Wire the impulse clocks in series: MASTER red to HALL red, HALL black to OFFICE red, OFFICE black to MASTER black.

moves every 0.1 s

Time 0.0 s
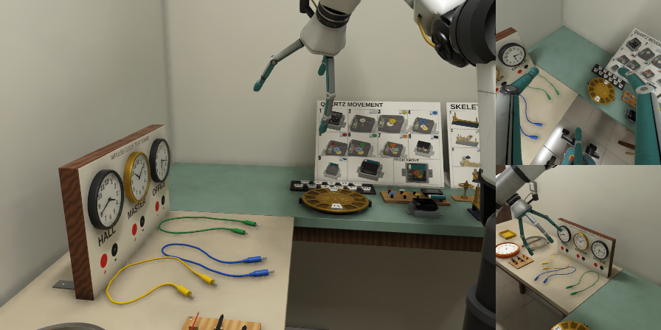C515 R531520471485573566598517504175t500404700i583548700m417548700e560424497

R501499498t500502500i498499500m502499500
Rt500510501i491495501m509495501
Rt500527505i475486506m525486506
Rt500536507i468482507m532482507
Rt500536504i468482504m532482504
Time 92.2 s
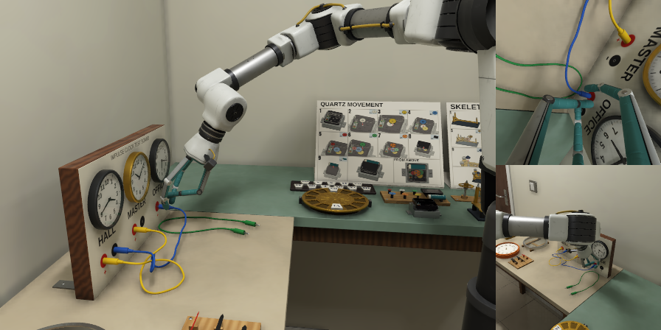C515 R454591487452588507414452515033t500528681i519509699m482509699e555481522

hold
hold
R502500499501500503500
R503501499502500506500
R505503498502499511500
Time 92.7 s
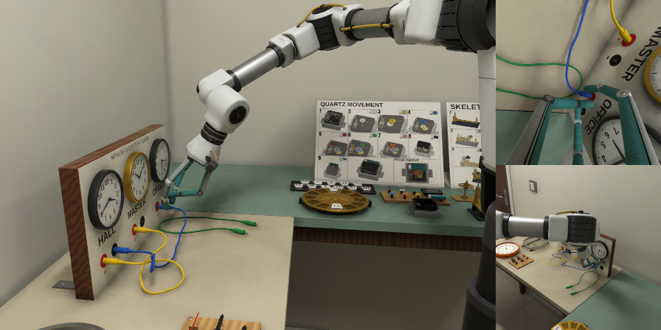C515 R455591488449586508415449514032t500528681i518510700m482509699e555481522

R506504497503499514500
R506506497503499516500
R505506498503499516500
R504504498502499514500
R503502498501499511500
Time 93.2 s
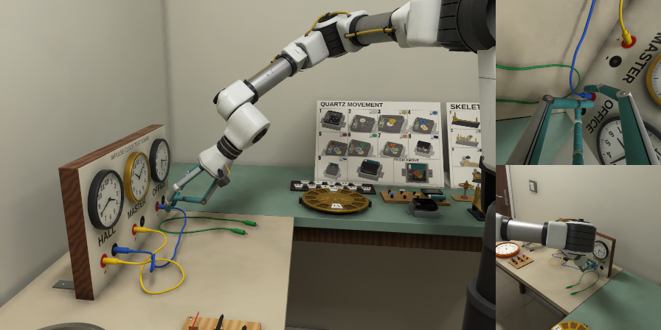C515 R455593487433574510427433511032t500528681i517510700m482509699e560486525

hold
hold
hold
hold
R501499499
hold
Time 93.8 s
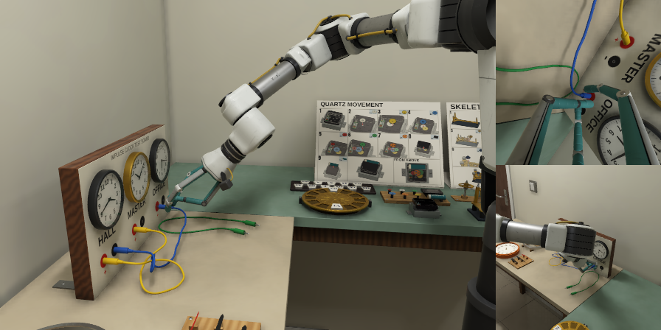C515 R455593487430571510430430510032t500528681i517510700m482509699e561488526

Rt500490506i495498500m504498501
Ri492496498m508497499
Rt500490506i492496498m508496498
Rt500493505i492495498m509495498
Ri493496499m507496499
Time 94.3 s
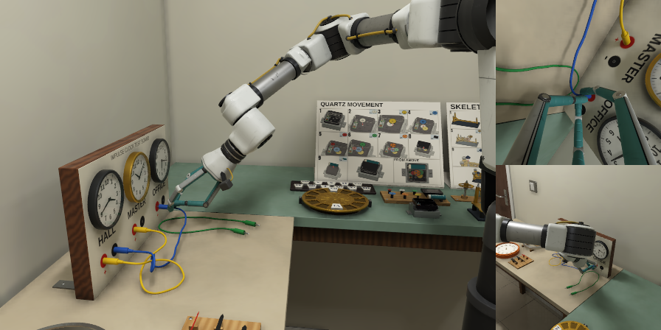C515 R455593487430571510430430510010t500514690i509505698m491505698e561488525

Ri493496499m507496499
Ri492496497m509496497
Ri490496496m510496496
Ri489497496m511497496
Ri488498496m511498496
Rt500500499i488499496m512499496
Ri487500496
Ri491496497m509496497
Ri490496496m510496496
Rt500500501
Ri481493493m519493493
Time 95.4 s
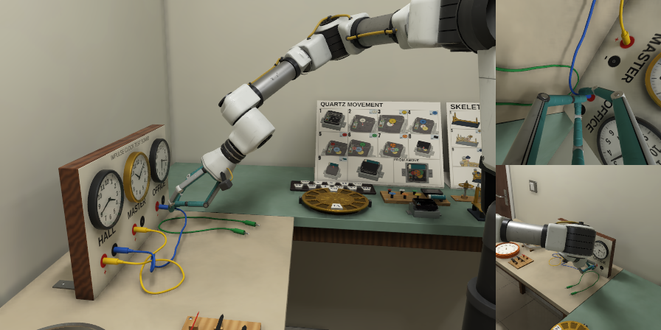C515 R455593487430571510430430510006t500513690i508503698m493503698e561488525

R498497499i475490490m524491490
R495495500i472490488m528490487
R492495500i470491486m531491485
R491495500i467495485m533495485
R489495501i465500484m535500484e492496496
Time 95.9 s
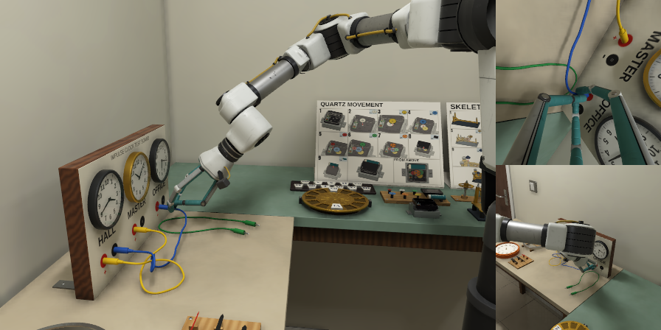C515 R453592487431571510430430510006t500513691i506496697m493496697e560487525

R487494501
R485493501
R484493501
Rt500495502i494513501m503513503
R489492501t500490504i497511502m501511503
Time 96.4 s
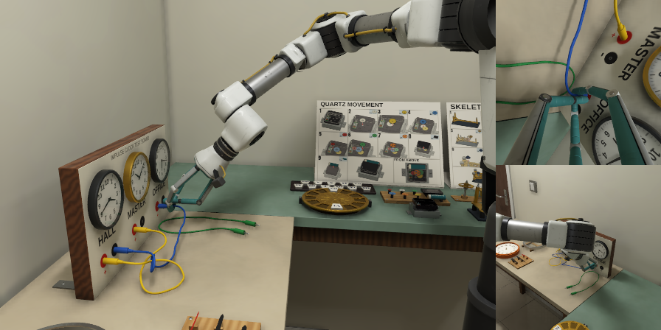C515 R451592488431572510429430511011t500516689i502490694m499490693e558486524

Rt500487505i497511502m501510503
Rt500485507i497515502m501511503
Rt500485507i495524503m501518504
Rt500486508i499526505m500527506
R492496500t500486509i502528506m496529508
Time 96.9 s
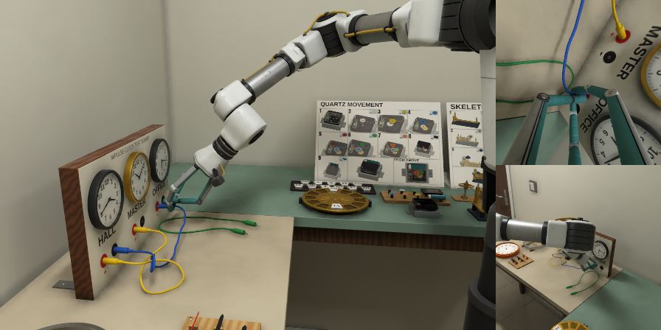C515 R451591488431572510429430511012t500513690i503488694m499488693e558486524

R495496499t500485509i505530506m492532509
R498497499i507532506m489534509
R502499498
R506500498
R514506497t500509492i491483495m511481493
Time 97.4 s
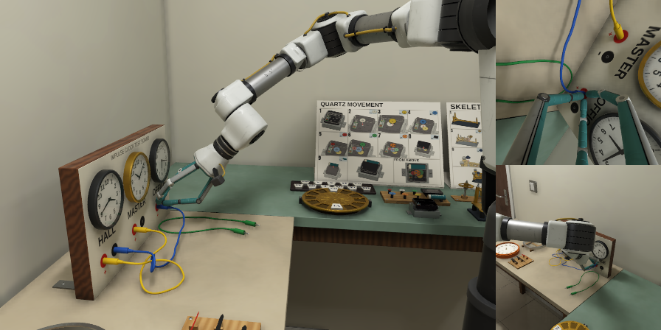C515 R451591488430571510430429510023t500507695i509520701m488521703e559486524

R515506497m515469490
Rt500507494i492484496m512479492
Ri490486496m515480491
Ri483486492m520489490
Ri477483489m524492489
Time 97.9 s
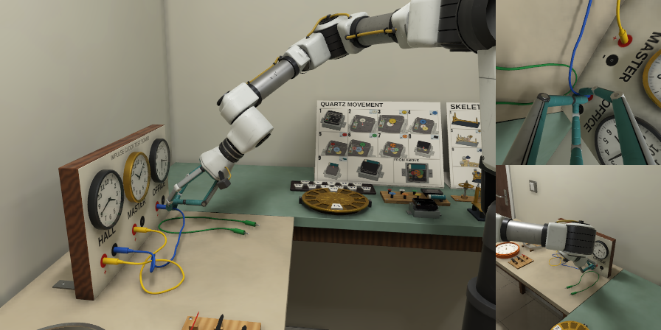C515 R454592487430571510430429510007t500515688i507503699m495496696e561487525

Ri474483486m527497488
Ri473485485m530502487
Rt500514491i495497494m505507497
Rt500513492i508504496m490514499
Rt500509495i513505496m488513499
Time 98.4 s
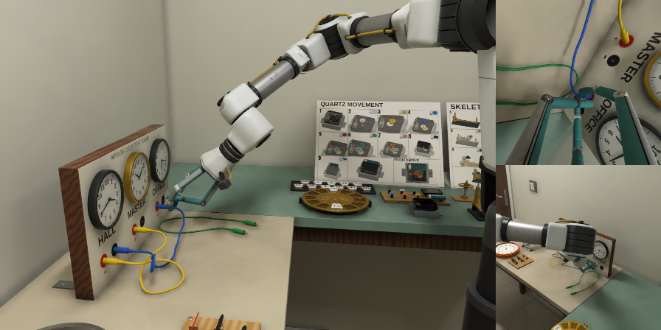C515 R454593487430571510430430510019t500528680i510503695m492504695e561487525

Ri516507498m481510501
Ri510506503m487504503
R501498499i500503505m497501504
Ri495501505m504499503
Rm506499501
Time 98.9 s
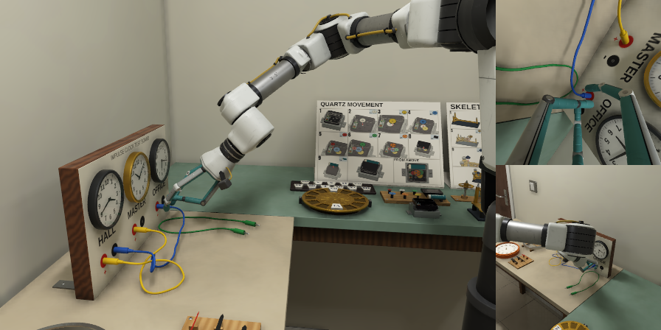C515 R454593487430571510430430510035t500528681i519511699m480510699e561487525

hold
Ri498499500
Ri499500500m501500500
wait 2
R508493498
R517486496500502499500
R529476493499507495500
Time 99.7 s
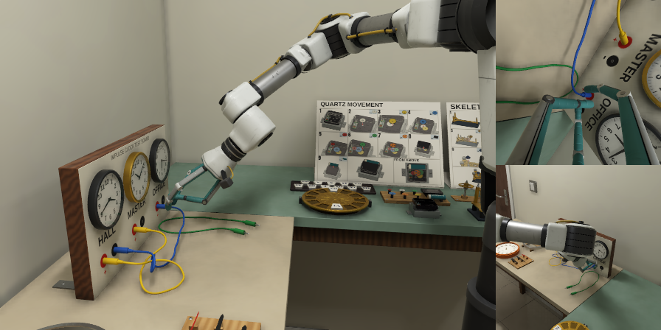C515 R456591487431571510430430511032t500528681i517510700m483509699e563486526

R538470490498513490500
R539470487496520484500
R536474487494526482500e488484494
R528482487493532483500e475486488
R521488488494535486500e467491484
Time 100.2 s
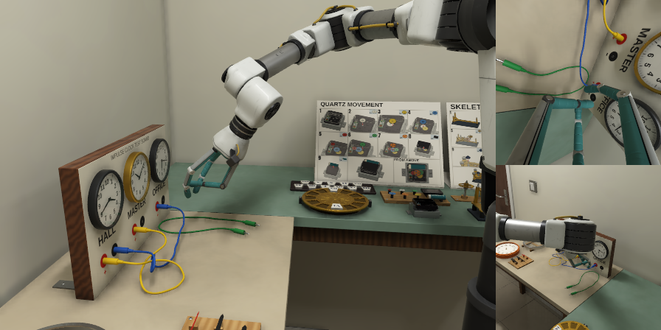C515 R471582484449583522425444535032t500528681i517510700m483509699e562481526

R516492489495538490500
R513494490495539492500
R512496491496539495500
R511497492497539497500
R511498492498539498500
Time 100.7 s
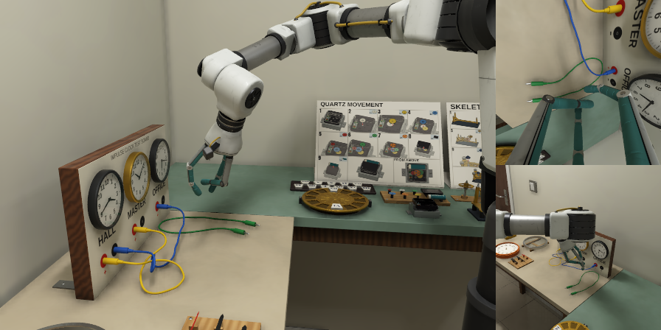C515 R478581482474589536448455573032t500528681i517510700m483509699e549481518

R510499493499539499500
R509500493500539500500
R509502494500539500500e479506483
R508502494500540500500
R508502495500540500500
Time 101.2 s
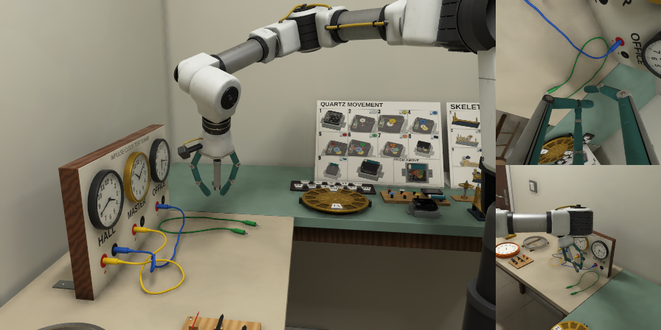C515 R482581480496590543493457590032t500528681i517510700m483509699e539483511

R507502496501540500500
R507503497501539500500
R506503498500539500500
R506504498500539500500
R506504499500539500500
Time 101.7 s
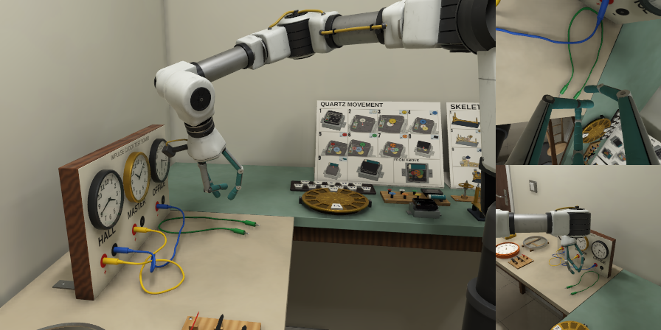C515 R486583479520590539540456581032t500528681i517510700m483509699e535487507

R507504500500539500500
R506504501500539500500
R507504501500539500500
R506504502501539500500
R506504502501539500500
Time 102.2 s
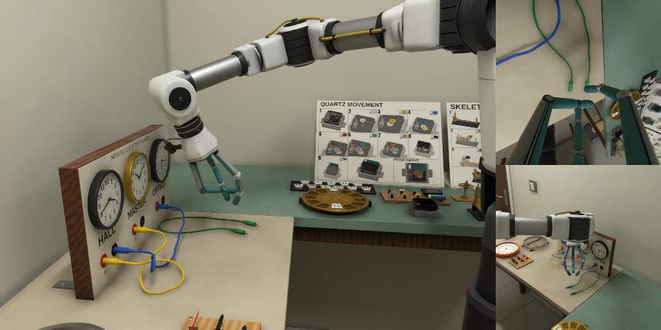C515 R490585478537590523576456549032t500528681i517510700m483509699e535492506

R506504503500539501500e509507508
R506504503500539502500
R507504504500539503500
R507504504500538503500
R506504504500538502500
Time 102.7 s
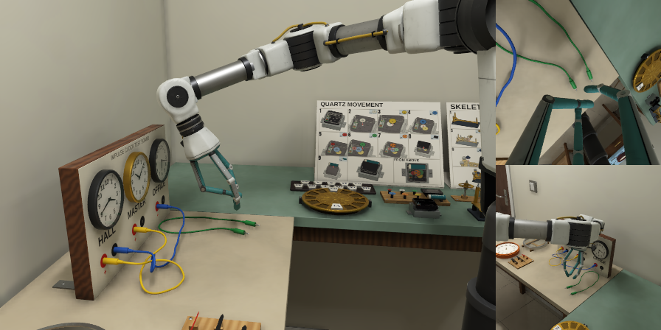C515 R492587478542591502591458503032t500528681i517510700m483509699e540494511

R505505504500538501500
R504504504499536499500
R504504504499532498500
R503502502499524498500
R502501501499517498500
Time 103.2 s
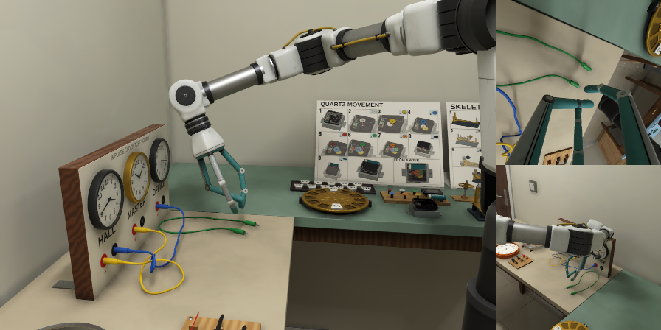C515 R493589479539590482582457462032t500528681i517510700m483509699e547497516

hold
hold
R501499499
hold
hold
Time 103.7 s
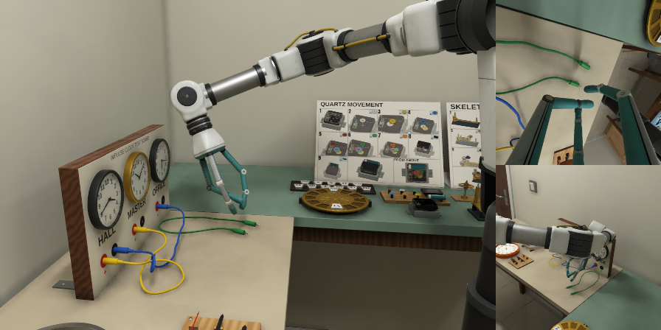C515 R493590479538590478578456456032t500528681i517510700m483509699e548498517

R498505500
R495512502
R493522503500501500500
R493528504
R496529503
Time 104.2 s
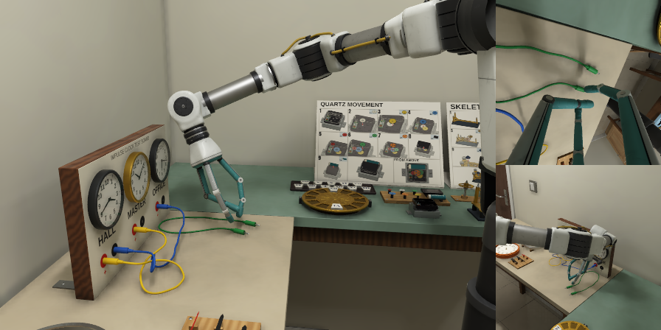C515 R491597480538590478578456455032t500528681i517510700m483509699e546501514

R498525501
R500519500
R500512499
R501507499
hold
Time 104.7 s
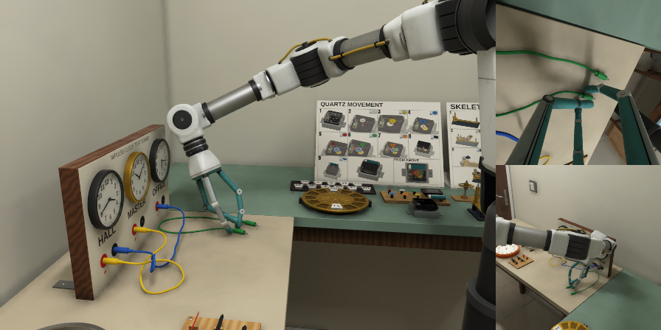C515 R490604481538590478578456455032t500528681i517510700m483509699e544504512

hold
hold
hold
Ri486492498m514492499
hold
Ri486491498m514492498
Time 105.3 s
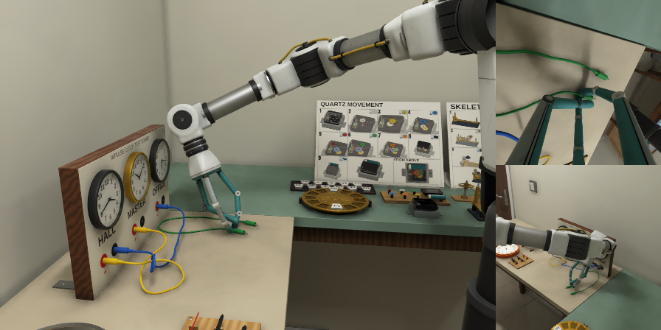C515 R490604480538590478578456455018t500528681i507504699m492505699e544504512

Ri487491498m514491497
Ri486491497m515490496
Ri484491495m517489494
Ri481490492m521489490
Ri479492490m521491490
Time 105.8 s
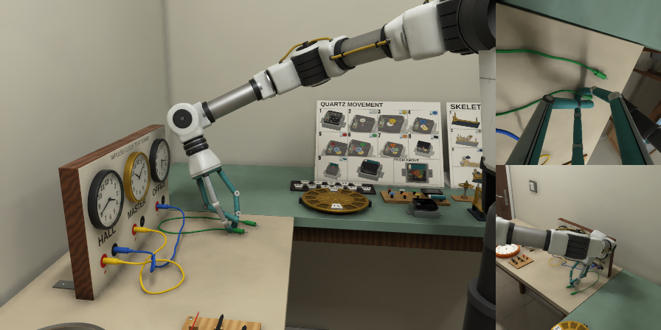C515 R490603480538590478578456455015t500528681i506501700m493501700e544504512

Ri479493491m521492491
Ri478496491m522494491
Ri478497490m523496490
Ri477499490m523497490
Ri476500490m524498490
hold
R502500500
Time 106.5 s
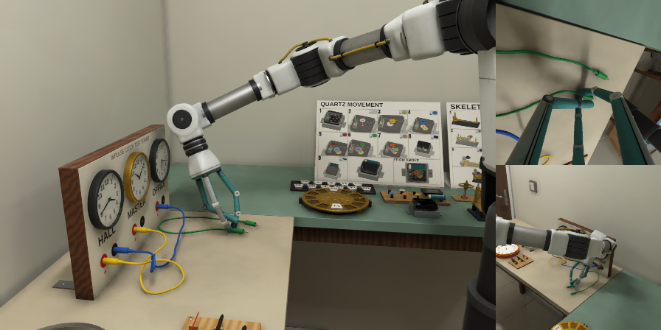C515 R490603480538590478578456455015t500528681i506504699m494504699e544504512

R502495499
R502488499
R502474499
R501462499
R501460499
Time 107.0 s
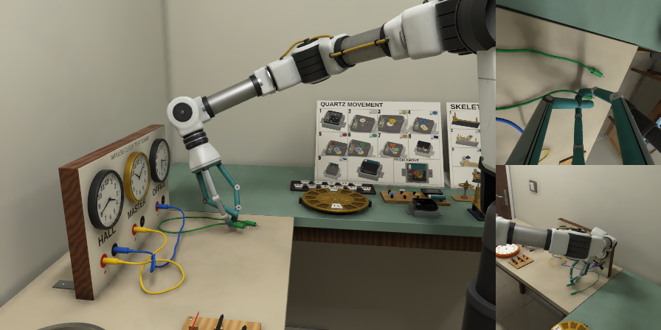C515 R490598481538590478578456455015t500528681i506504699m494504700e546502514

R501466499
R502478499e501489503
hold
R501494498
hold
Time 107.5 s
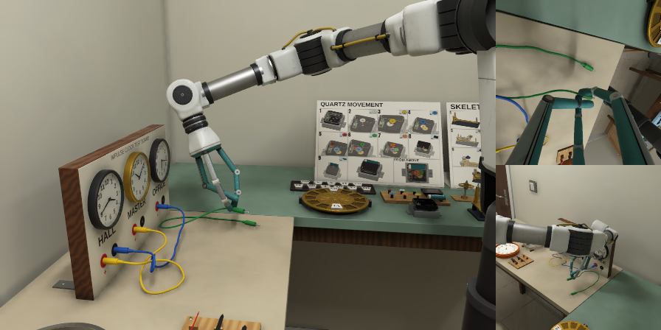C515 R490589481538590478578456455015t500528681i506504699m494504700e547497516

hold
hold
R502498499501497500500
R502497499501494501500
R503496498501487502500
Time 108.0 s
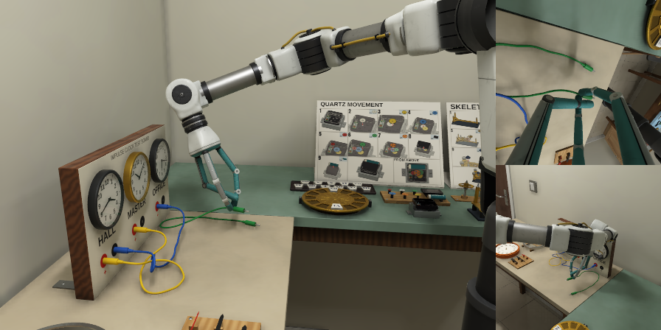C515 R490589481538590480580457458015t500528681i506504699m494504700e546497515

R504495497501481503500
R504493497501474502500
R504492497501469502500
R503492497501467501500
R503493497500465499500
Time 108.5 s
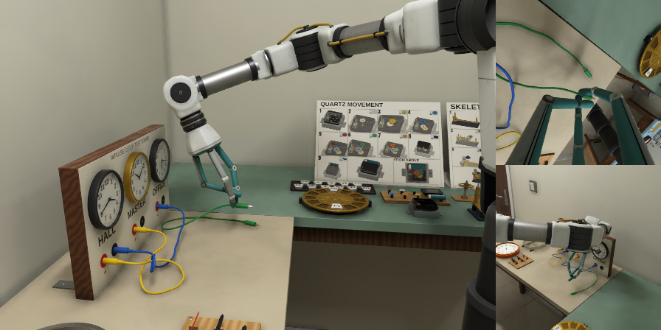C515 R492587481541591496591459490015t500528681i506504699m494504700e543495514

R502493497500465498500
R502494497501465497500
R502494498501465497500
R502493498501465498500
R502493499500465499500
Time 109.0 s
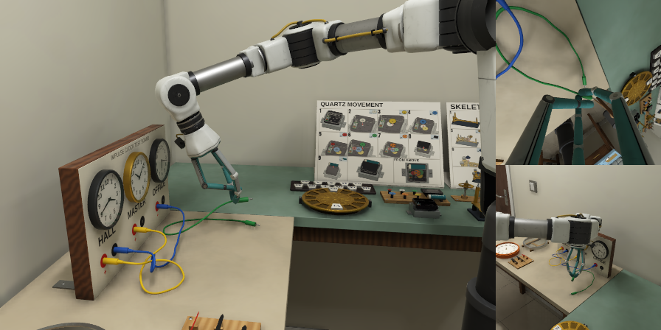C515 R492585482541590516584456532015t500528681i506504699m494504700e539493510

R502494499500465500500
R501494500500465500500
R501494500500465500500
R500495500500465500500e501489502
R500495501500465500500
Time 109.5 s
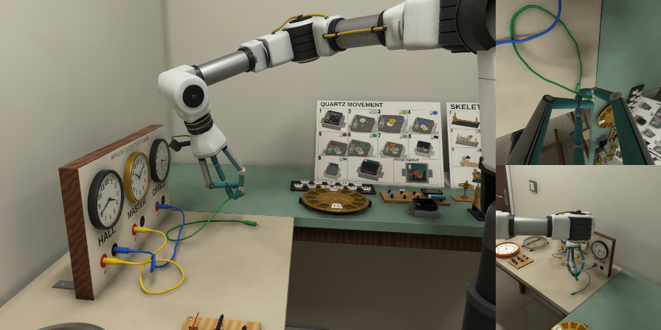C515 R491583484529590533559456568015t500528681i506504699m494504700e538489510

R499495501500465500500
R500496502500465500500
R499496502500465500500
R499496503500465500500
R498496504500465500500
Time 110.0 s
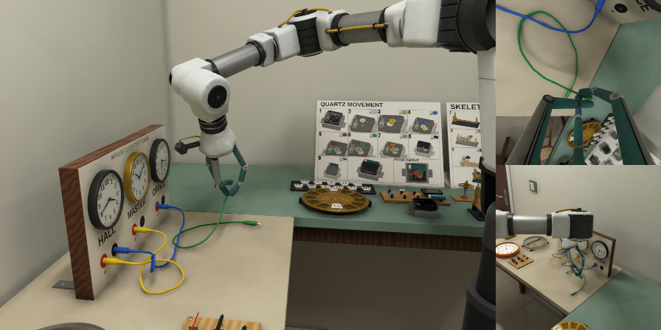C515 R489582486510590542521457588015t500528681i506504699m494504700e541485513

R497497504500465500500
R497498505500465500500
R496498505500465500500
R495498506500465500500
R495499506500465500500e525493517
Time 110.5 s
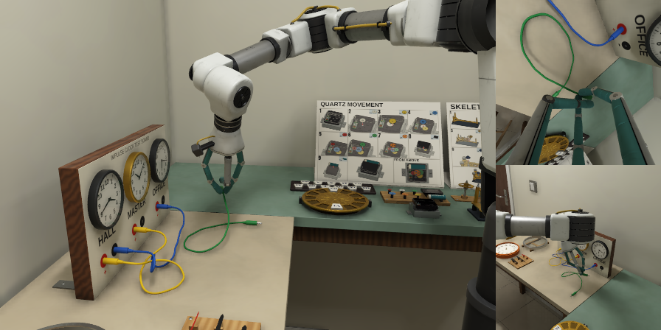C515 R486582488489590542477457587015t500528681i506504699m494504700e548483518

R494500507500465501500
R493500507500465501500
R493501508500465501500
R492501508500465500500
R491501508500465500500
